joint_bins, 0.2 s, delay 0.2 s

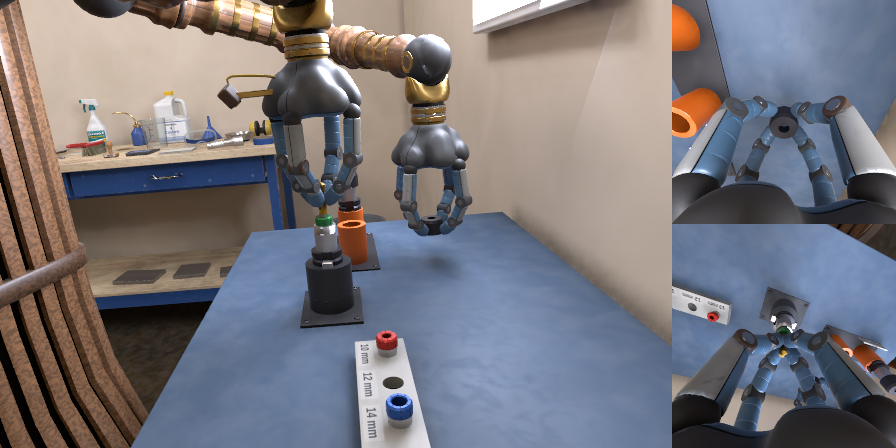R joints 22 77 -91 111 77 -94 6, 556 46 179, 0 0 -100, 13 99 0, 5, tips 0 -13 178, 11 0 178, 0 12 178, -14 0 178. L joints 52 76 -102 98 74 -81 -67, 681 273 66, 0 0 -100, 45 89 0, 35, tips 0 27 178, 27 1 179, 1 -28 178, -28 0 178. Torso joints 390. Camera 795 -589 330, -31 91 -28, 95 30 -9

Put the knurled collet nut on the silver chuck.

128 128 128 127 128 128 128 8 128 120 132 140 128 134 129 141 135 115 128 134 127 131 133 137 131 122 178 27 128 128 128 128 128 128 128 128 128 128 128 128 128
